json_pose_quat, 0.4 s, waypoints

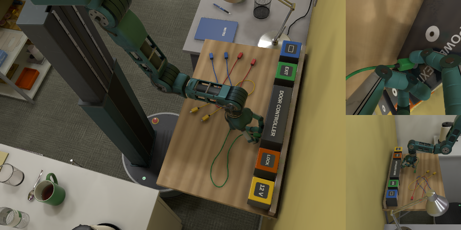R 526 -137 42, 58 -20 -79, 75 -26 61, 31, tips 0 29 105, 17 10 149, -20 12 149. Base. Camera 467 -626 1207, -21 41 -89, 98 15 -16
{"arm": {"position": [0.526, -0.137, 0.042], "rotation": [0.262, 0.771, 0.550, 0.186], "gripper": 0.031, "thumb": [0.000, 0.029, 0.105], "index": [0.017, 0.010, 0.149], "middle": [-0.020, 0.012, 0.149]}, "base": [0.000, 0.000, 0.000]}

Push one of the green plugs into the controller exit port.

{"arm": {"position": [0.525, -0.136, 0.042], "gripper": 0.052, "index": [0.035, 0.020, 0.152], "middle": [-0.029, 0.017, 0.151]}}
